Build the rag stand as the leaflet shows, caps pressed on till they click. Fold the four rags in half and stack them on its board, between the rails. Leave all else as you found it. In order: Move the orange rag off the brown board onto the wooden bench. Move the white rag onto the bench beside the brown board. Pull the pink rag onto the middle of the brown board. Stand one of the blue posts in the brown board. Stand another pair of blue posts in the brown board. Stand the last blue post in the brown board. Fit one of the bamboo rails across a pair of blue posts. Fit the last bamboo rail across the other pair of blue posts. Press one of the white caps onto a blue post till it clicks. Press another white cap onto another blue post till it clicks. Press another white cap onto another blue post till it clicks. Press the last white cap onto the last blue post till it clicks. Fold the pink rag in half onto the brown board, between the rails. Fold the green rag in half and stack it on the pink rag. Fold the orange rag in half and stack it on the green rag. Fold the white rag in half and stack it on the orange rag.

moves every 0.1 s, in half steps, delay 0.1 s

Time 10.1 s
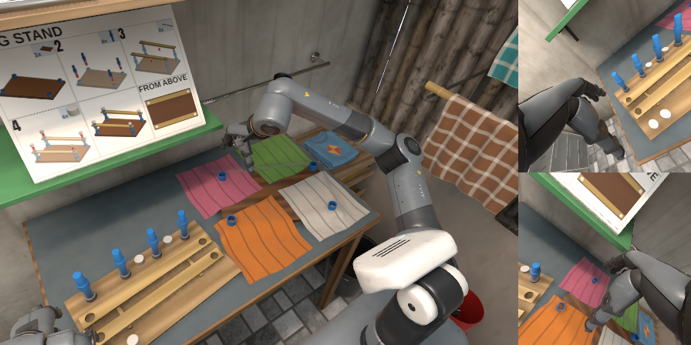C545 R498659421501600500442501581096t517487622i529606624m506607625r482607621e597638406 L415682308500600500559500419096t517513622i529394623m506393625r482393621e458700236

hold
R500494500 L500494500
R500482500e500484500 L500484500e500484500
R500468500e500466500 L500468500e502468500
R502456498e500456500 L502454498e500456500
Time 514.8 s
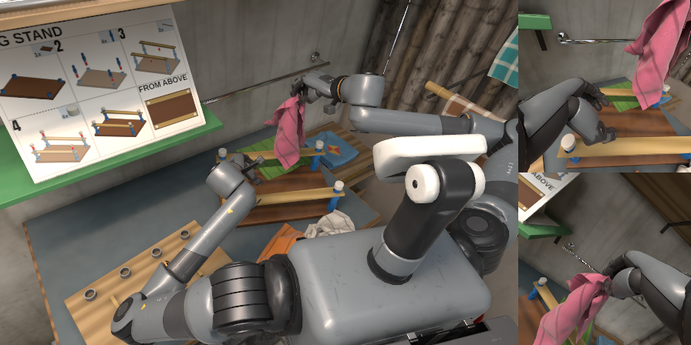C545 R539635453475591534447457573000t516555619i525567624m506569623r486566621e652616395 L509682428557577528544500410045t517484623i526423625m506422624r485422621e451684320

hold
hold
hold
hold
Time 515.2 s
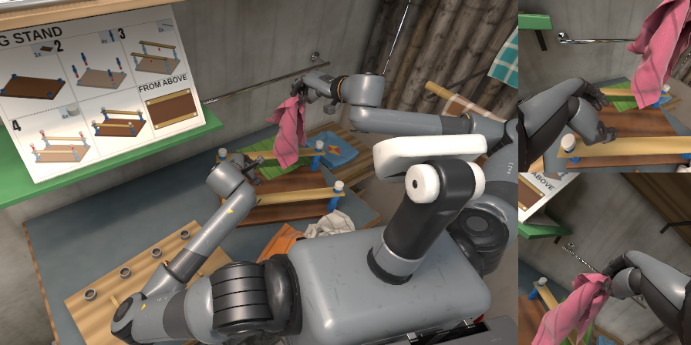C545 R539635453475591534447457573000t516555619i525567624m506569623r486566621e652616395 L509682428557577528544500410045t517484623i526423625m506422624r485422621e451684320

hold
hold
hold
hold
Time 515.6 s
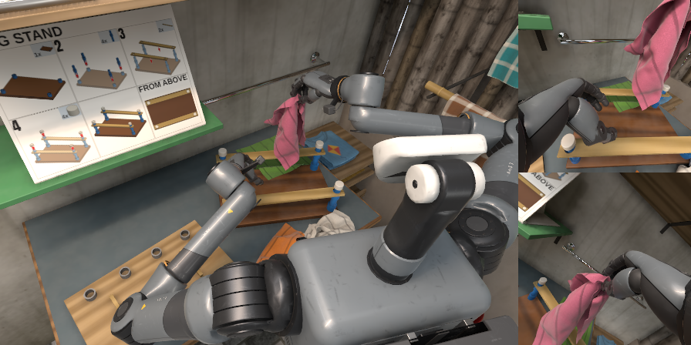C545 R539635453475591534447457573000t516555619i525567624m506569623r486566621e652616395 L509682428558577528544500410045t517484623i526423625m506422624r485422621e451684320

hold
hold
L496492508500500498500
L493482518
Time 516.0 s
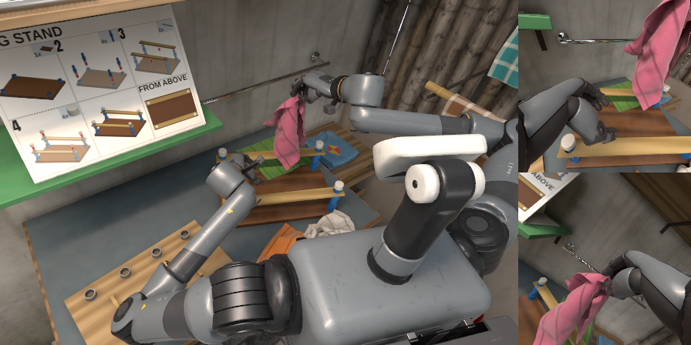C545 R539635453475591534447457573000t516555619i525567624m506569623r486566621e652616395 L509682428558577528544500410045t517484623i526423625m506422624r485422621e451684320

L490470527502500496500
L488460535502500496500
L486458537502500496500
L486456537502500494500
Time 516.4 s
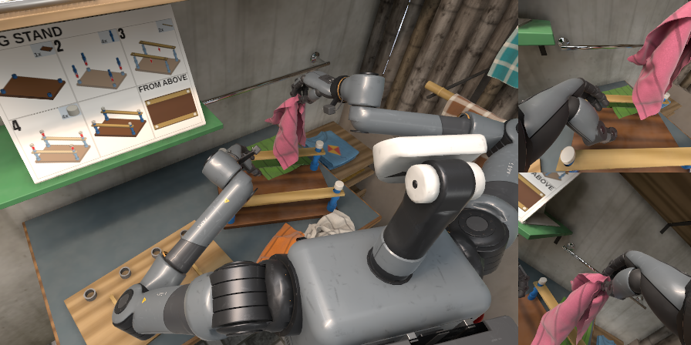C545 R539635453475591534447457573000t516555619i525567624m506569623r486566621e652616395 L507676433560575529544500410045t517484623i526423625m506422624r485422621e450682325

L486456537502500494500
L486456539502498496500
L488460539502498496500e498478536
L490460539502500496500
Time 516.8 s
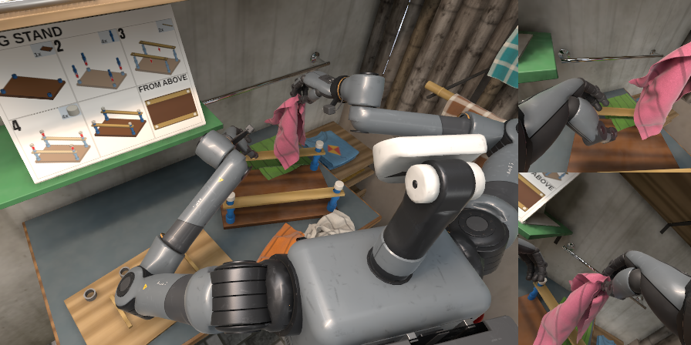C545 R539635453475590534447457573000t516555619i525567624m506569623r486566621e652616395 L504666441562572530544499410045t517484623i526423625m506422624r485422621e450678334

L497460544
L501458550502500500500
R492500501 L517468547
R498502504 L535470548
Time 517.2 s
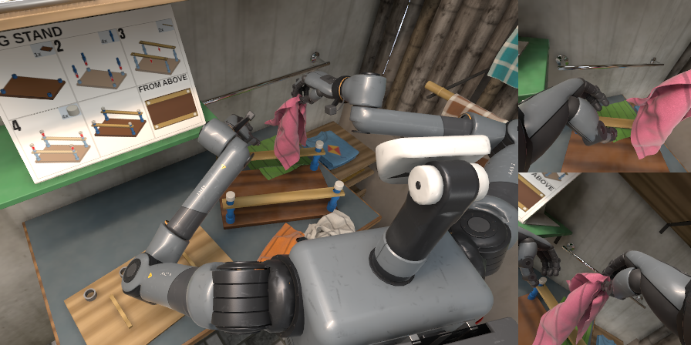C545 R540634453475590535447457573000t516555619i525567624m506569623r486566621e652616395 L505662449565568534547500412045t517484623i526423625m506422624r485422621e452677340

L547474545
R512504507 L548494531
L535500514
R494496494 L516498503
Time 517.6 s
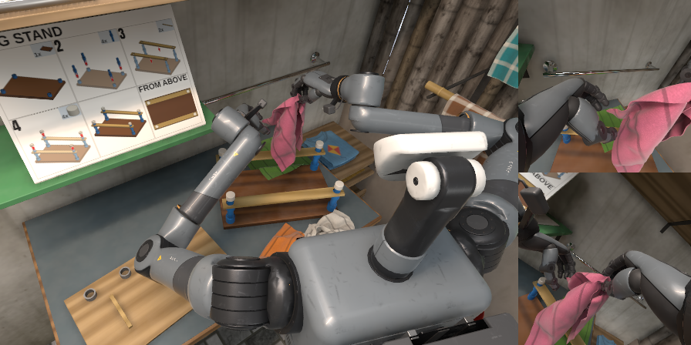C545 R540635454475591534447458573000t516555619i525567624m506569623r486566621e652615395 L514658458564569533545500411045t517484623i526423625m506422624r485422621e457674351

L506500500
R496500500 L502500500
hold
hold
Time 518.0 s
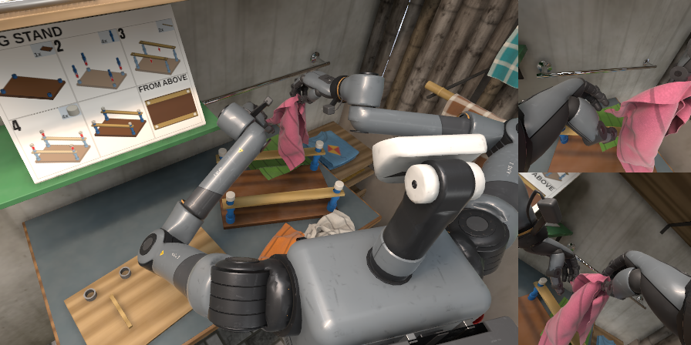C545 R539634453475591535447457573000t516555619i525567624m506569623r486566621e652615395 L516658458564570531544500410045t517484623i526423625m506422624r485422621e458673353

hold
hold
R502500500 L502500500
hold
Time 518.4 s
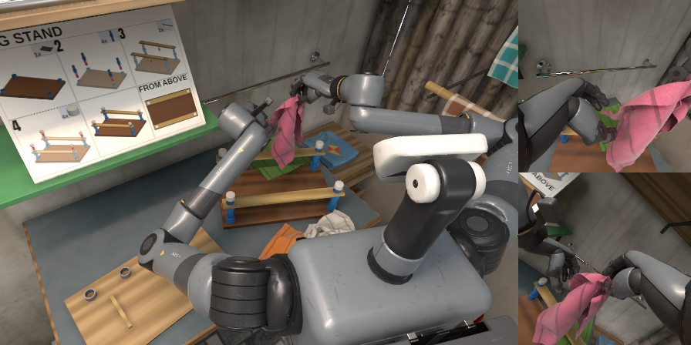C545 R539634453475591534447457573000t516555619i525567624m506569623r486566621e652616395 L516658458564571531544500410045t517484623i526423625m506422624r485422621e458673353

R502500500
hold
hold
hold
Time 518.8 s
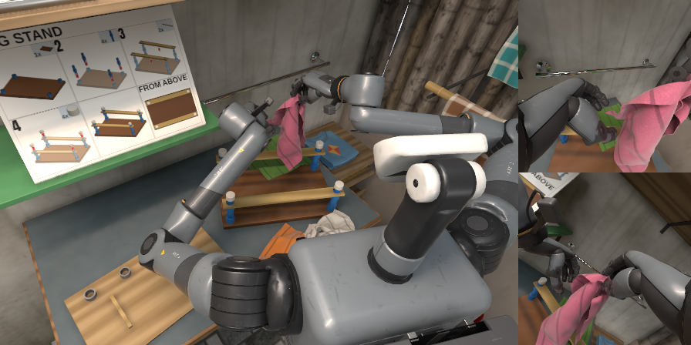C545 R539635453475591534447457573000t516555619i525567624m506569623r486566621e652616395 L517658458564571531544500410045t517484623i526423625m506422624r485422621e458673353

hold
L500500500
hold
hold
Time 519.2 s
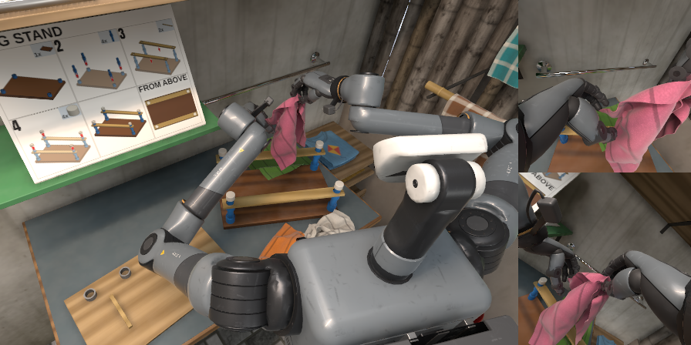C545 R539635453475591534447457573000t516555619i525567624m506569623r486566621e652616395 L517658458564571531544500410045t517484623i526423625m506422624r485422621e458673353

hold
hold
hold
hold
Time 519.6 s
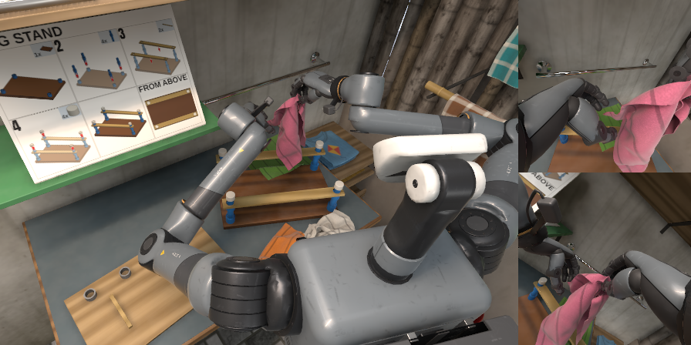C545 R539635453475591534447457573000t516555619i525567624m506569623r486566621e652616395 L516658458564571531544500410045t517484623i526423625m506422624r485422621e458673353

hold
hold
hold
hold
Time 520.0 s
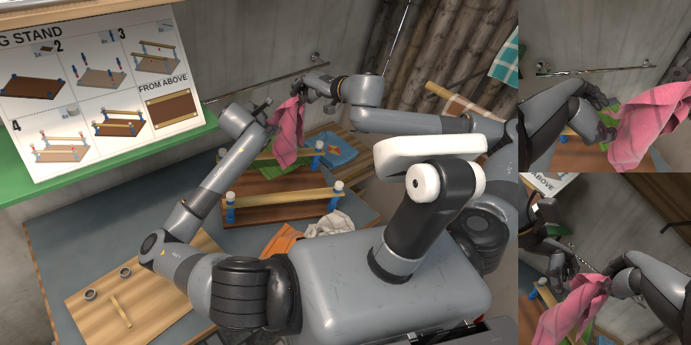C545 R539635453475591534447457573000t516555619i525567624m506569623r486566621e652616395 L516658458564571531544500410045t517484623i526423625m506422624r485422621e458673353

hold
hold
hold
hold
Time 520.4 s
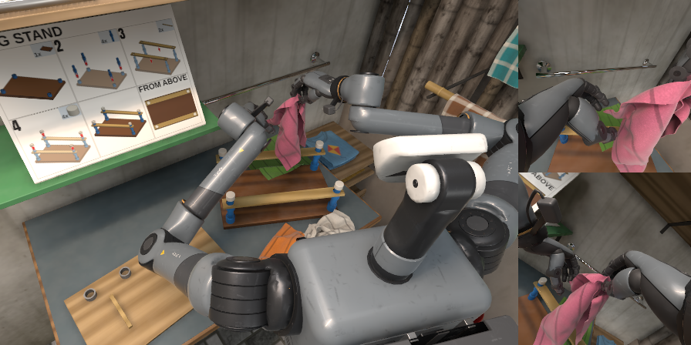C545 R539635453475591534447457573000t516555619i525567624m506569623r486566621e652616395 L517658458564571531544500410045t517484623i526423625m506422624r485422621e458673353

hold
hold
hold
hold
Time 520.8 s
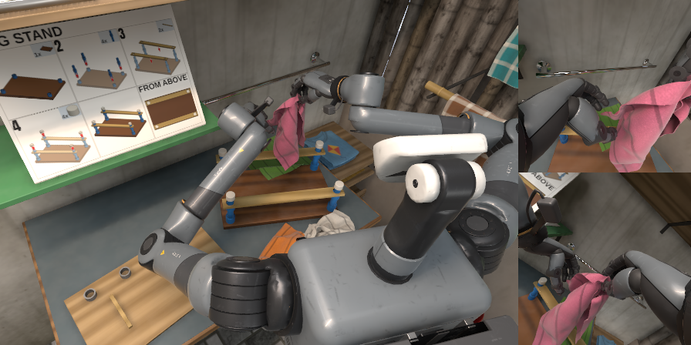C545 R539635453475591534447457573000t516555619i525567624m506569623r486566621e652616395 L517658458564571531544500410045t517484623i526423625m506422624r485422621e458673353

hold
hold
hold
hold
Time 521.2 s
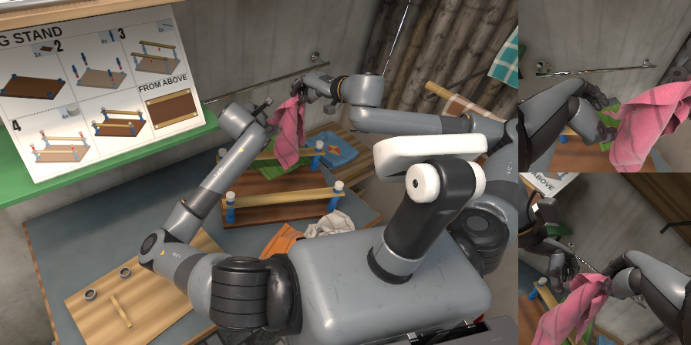C545 R539635453475591534447457573000t516555619i525567624m506569623r486566621e652616395 L517658458564571531544500410045t517484623i526423625m506422624r485422621e458673353

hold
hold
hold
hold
